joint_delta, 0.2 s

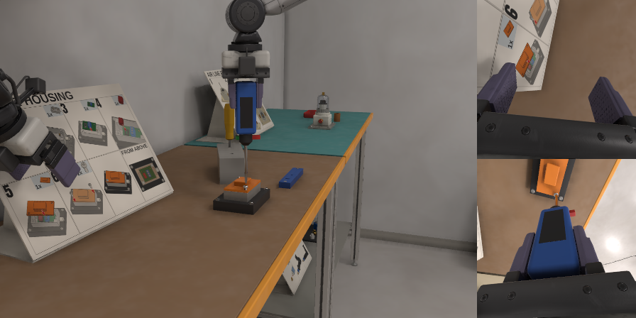R joints 57 58 -114 127 40 -65 -87, 264 -258 239, 1 -1 -100, -14 -99 0, 42. L joints -56 -4 -7 118 -155 33 -54, 105 116 157, 51 -35 -79, -57 -82 0, 94. Torso joints 747. Base. Camera -659 -42 347, 95 -21 -24, -21 -98 -1

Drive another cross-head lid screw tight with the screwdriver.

R500500500500500500500489 L500500500499500500500500 B500500500
